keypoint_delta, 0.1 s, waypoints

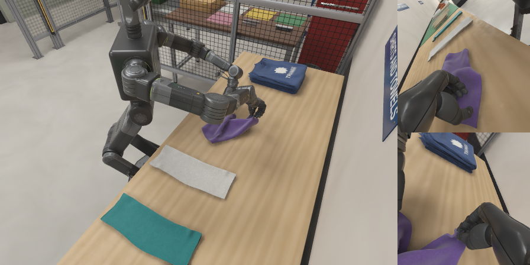R 294 872 983, 0 100 0, 81 0 59, 0, tips 15 39 125, 22 51 126, 3 49 126, -13 47 122, -27 49 109. L 151 931 1092, 1 100 -6, 42 5 91, 28, tips 15 -26 124, 21 -69 126, 4 -69 125, -13 -68 122, -28 -70 109. Base. Camera 1761, 0 72 69, 100 0 0

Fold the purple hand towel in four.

R499499500501500500501500500t506545473i497473486m502487493r500501500l500500500 L501500500500499505500499495t500501500i500500500m500500500r500498500l500498500 B501500501
